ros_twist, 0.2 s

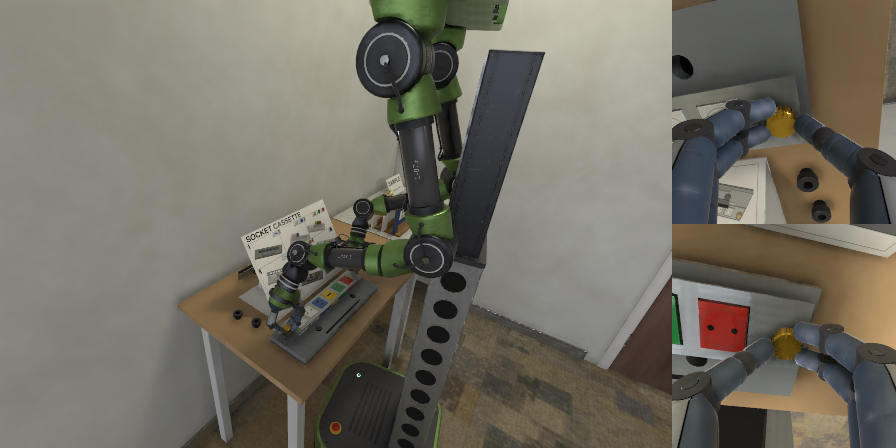R 219 -99 867, -1 -5 -100, 9 -100 4, 15, tips 0 -16 144, 12 16 146, -12 15 146. L 292 270 867, -3 -3 -100, 46 89 -4, 15, tips 0 16 144, 12 -15 146, -12 -17 146. Base. Camera -80 851 1568, 34 -82 -46, -91 -41 6

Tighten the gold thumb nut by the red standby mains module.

right_twist: {linear: {x: 0.002, y: -0.004, z: -0.001}, angular: {x: 0.01, y: 0.01, z: -1.51}}
right_gripper: {position: 0.000}
right_thumb: {thumb_x: 0.000, thumb_y: 0.005, thumb_z: 0.000}
right_index: {index_x: 0.000, index_y: -0.008, index_z: 0.003}
right_middle: {middle_x: 0.000, middle_y: -0.007, middle_z: -0.003}
left_twist: {linear: {x: 0.000, y: 0.005, z: 0.000}, angular: {x: 0.03, y: -0.03, z: 0.33}}
left_gripper: {position: 0.002}
left_thumb: {thumb_x: 0.000, thumb_y: 0.052, thumb_z: 0.021}
left_index: {index_x: 0.000, index_y: -0.041, index_z: 0.015}
left_middle: {middle_x: 0.000, middle_y: -0.047, middle_z: 0.015}
cmd_vel: {linear: {x: 0.000, y: 0.000}, angular: {z: 0.00}}
